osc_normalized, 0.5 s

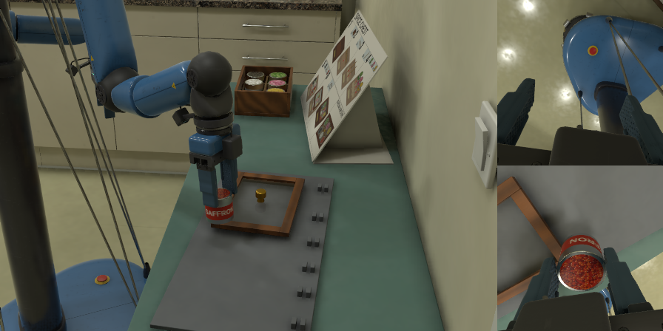R 207 -605 962, 3 -10 -99, -83 -56 3, 51. L 165 215 827, 0 0 -100, 0 -100 0, 94. Base. Camera -151 -1547 1542, 36 81 -46, 92 -40 1

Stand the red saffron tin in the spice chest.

[0.364, 0.639, 0.068, -0.089, -0.053, 0.352, 0.14, 0.000, 0.000, 0.000, 0.000, 0.000, 0.000, -1.00, 0.000, 0.000, 0.000]
